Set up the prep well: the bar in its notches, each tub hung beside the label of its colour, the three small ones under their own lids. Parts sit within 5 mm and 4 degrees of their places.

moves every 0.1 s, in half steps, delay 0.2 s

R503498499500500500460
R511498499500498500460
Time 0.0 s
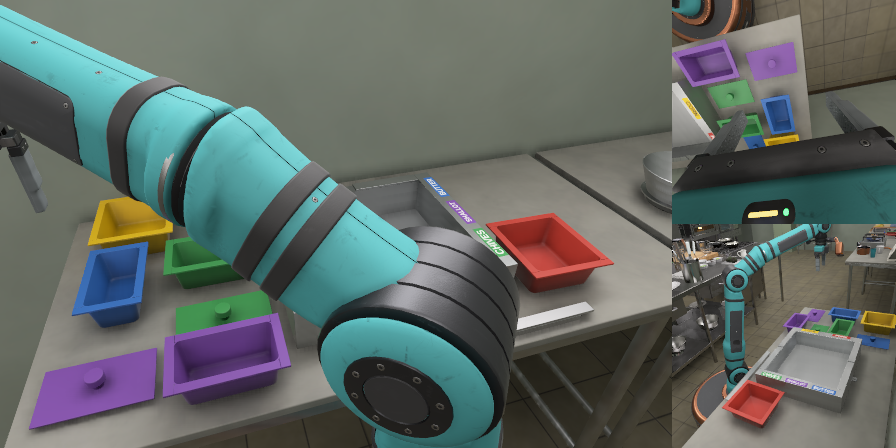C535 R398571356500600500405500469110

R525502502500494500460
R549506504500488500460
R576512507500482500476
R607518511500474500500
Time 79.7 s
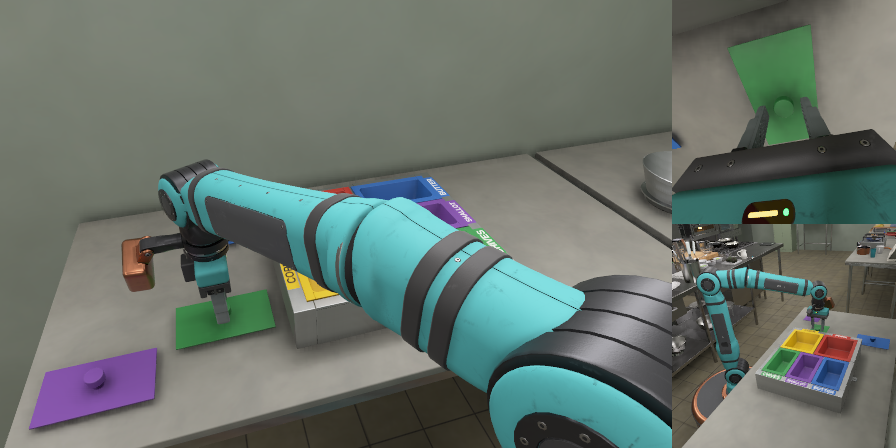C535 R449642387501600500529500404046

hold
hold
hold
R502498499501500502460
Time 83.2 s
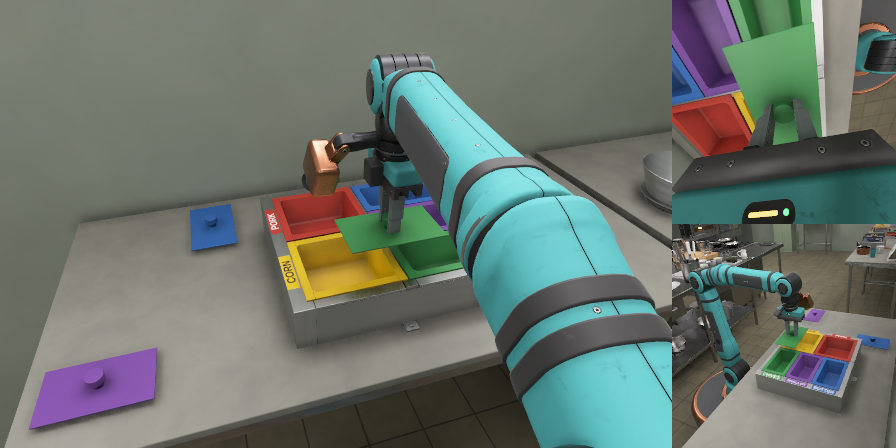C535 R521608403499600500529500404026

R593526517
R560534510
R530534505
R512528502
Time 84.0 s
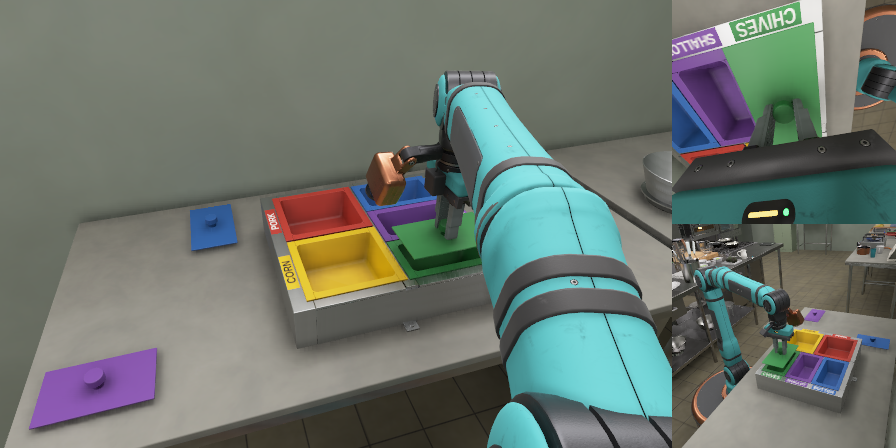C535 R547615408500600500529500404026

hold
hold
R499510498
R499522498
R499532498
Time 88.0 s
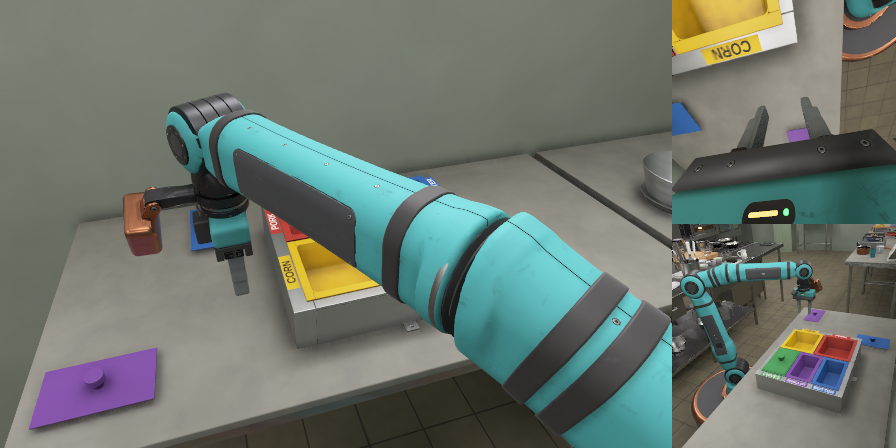C535 R460613374501600501529500404046

R351502439
R354504438
R356508439
R367524444
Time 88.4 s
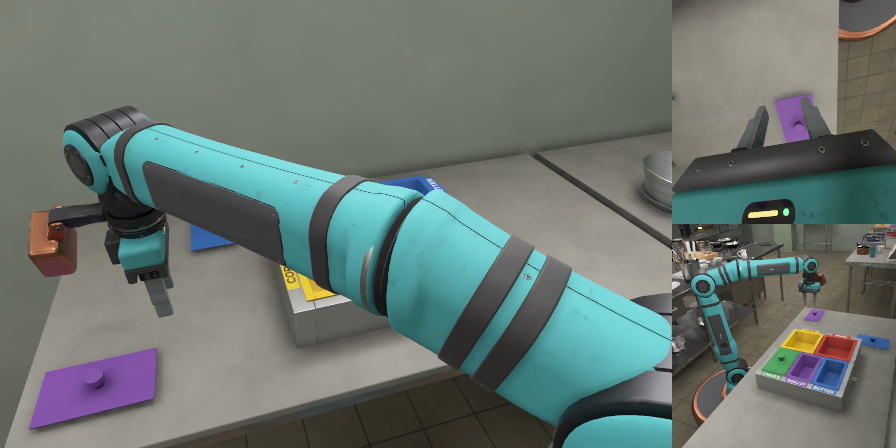C535 R435613364501600501529500404046

R383544451
R416568466499502502500
R450582478
R478580489
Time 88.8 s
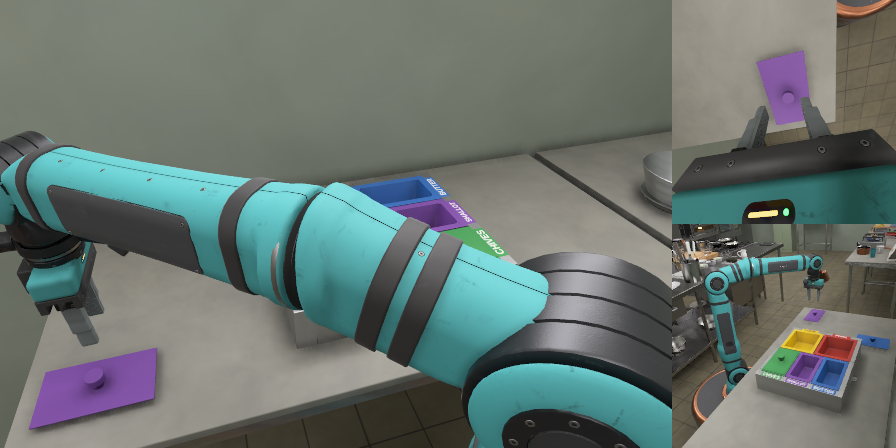C535 R413618355501600500529500404046

R493564496
R499544498
R501530498
R502518499
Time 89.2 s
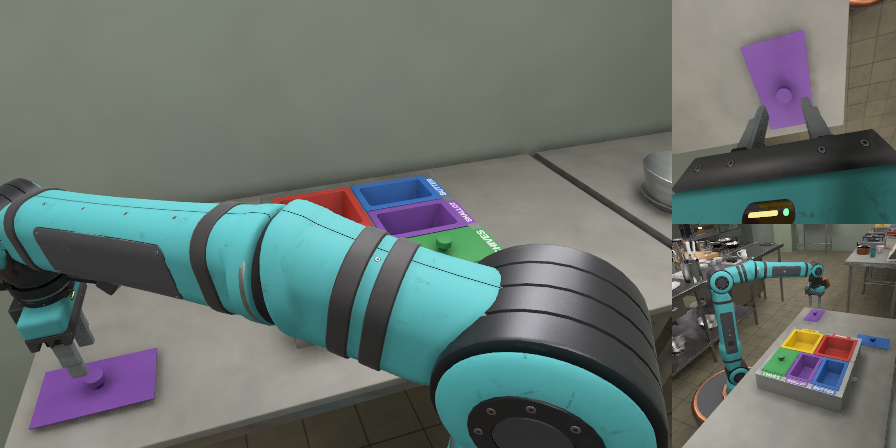C535 R408631353501600500528500404046

R502510499
R502504499
hold
hold
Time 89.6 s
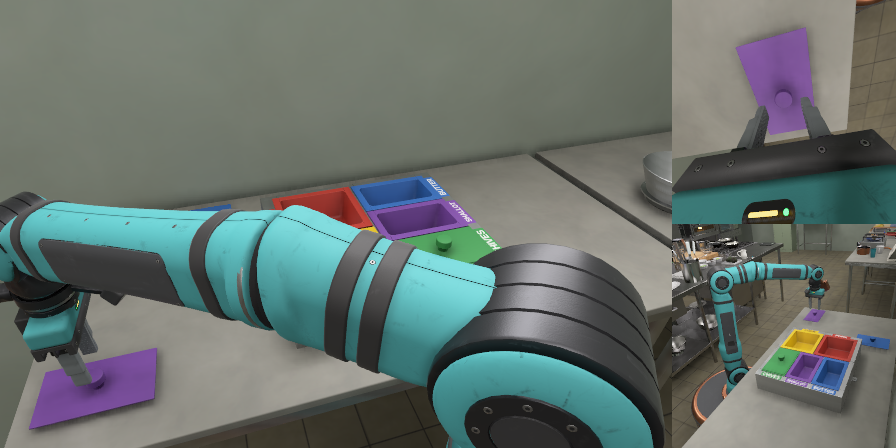C535 R408634353500600500528500404046

hold
hold
hold
R504498501
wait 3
R502510499
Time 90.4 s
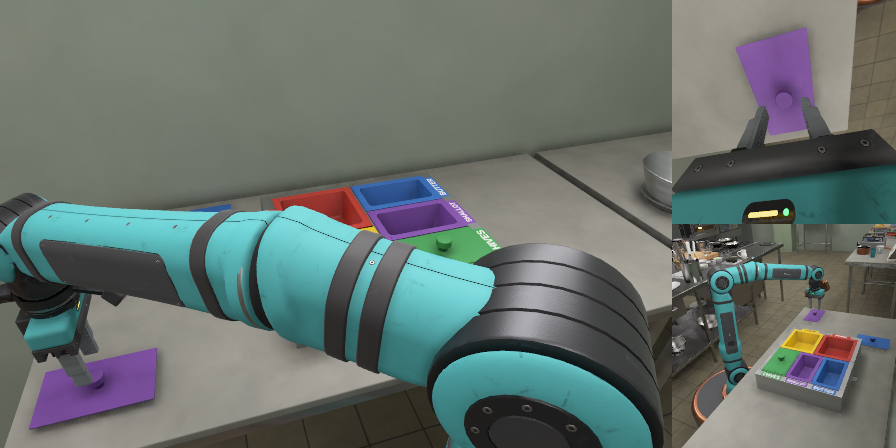C535 R408635353500600500528500404046

R504524499
R504536499
R502540499
R502534499
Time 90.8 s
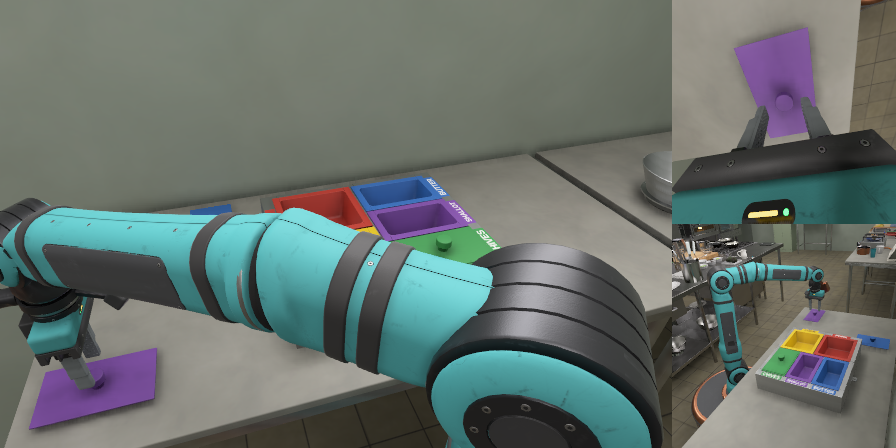C535 R408637353500600500528500404046

R502526499
R502516499
R502508499
hold
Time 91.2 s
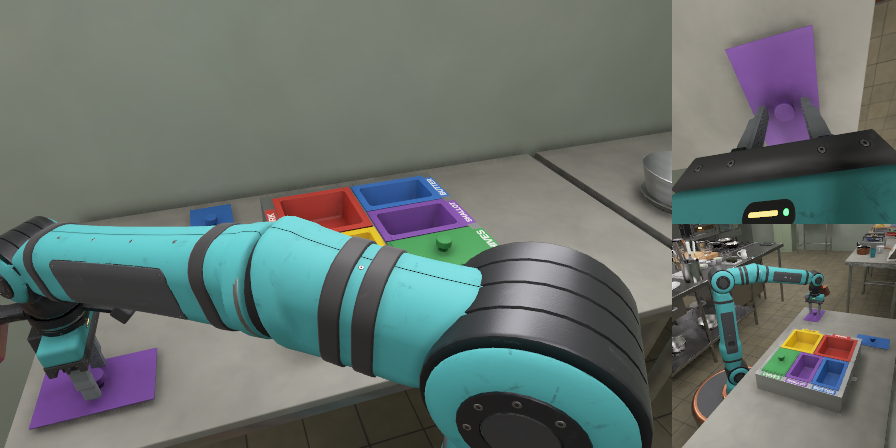C535 R409643353500600500528500404046

hold
R502498499500500500460
R502498501500500500460
R502498501500500500462
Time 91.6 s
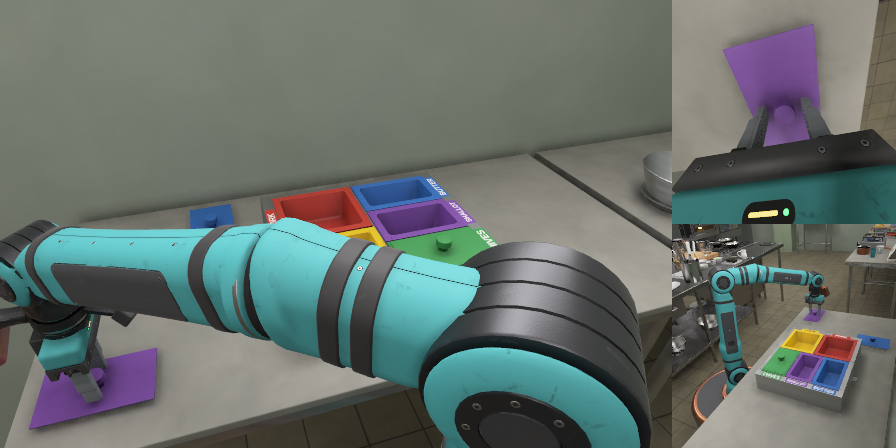C535 R409644353500600500528500404046

hold
R502498499
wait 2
R502482499
R502464499
R502432499
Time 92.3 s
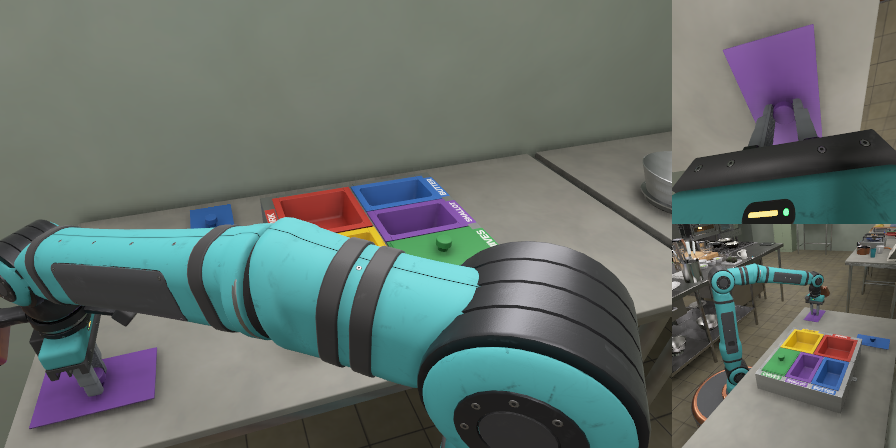C535 R408644353500600500528500404026

R502402499
R504374499
R508358502
R526366512
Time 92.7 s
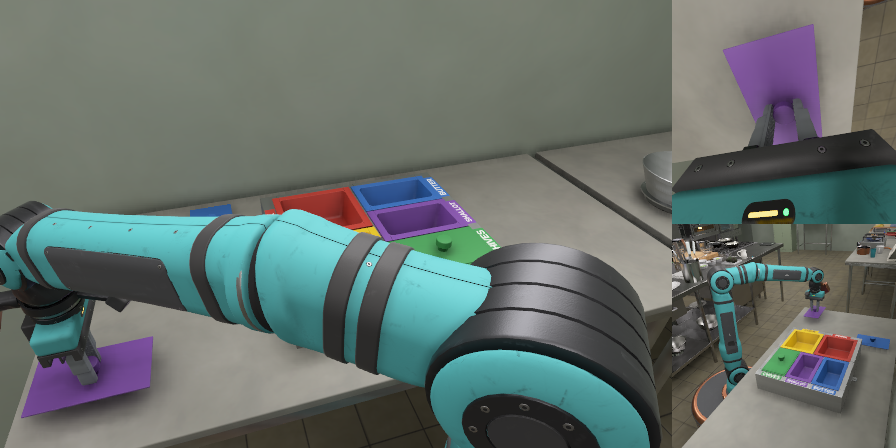C535 R409635353500600500528500404026

R548388527
R582422547
R608452565
R626476575
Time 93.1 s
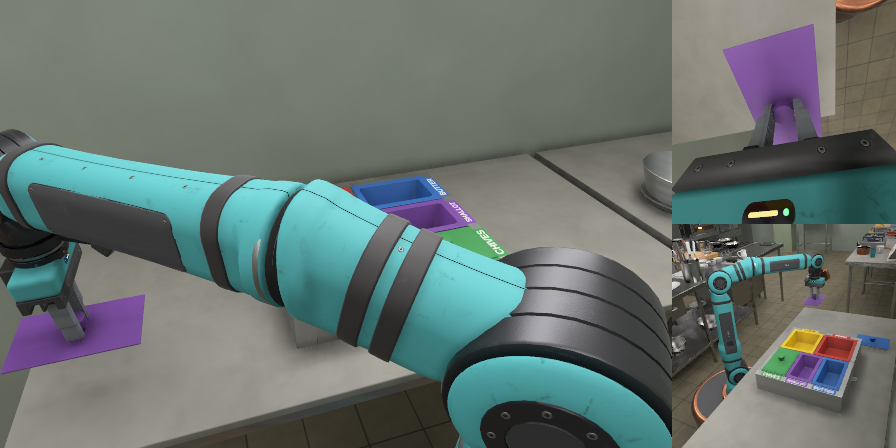C535 R412613355500600500528500404026

R635490579
R638498582
R640498583
R640498585
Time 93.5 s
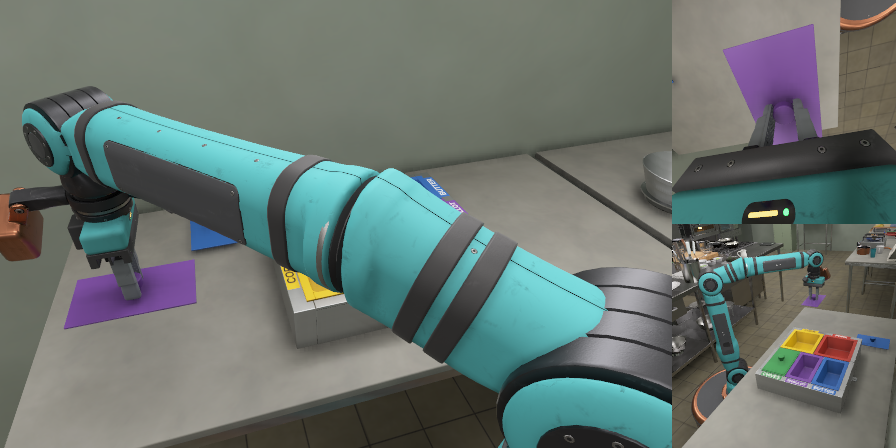C535 R431608367500600499528500404026

R640498585
R640500585
R640500585
R640500583
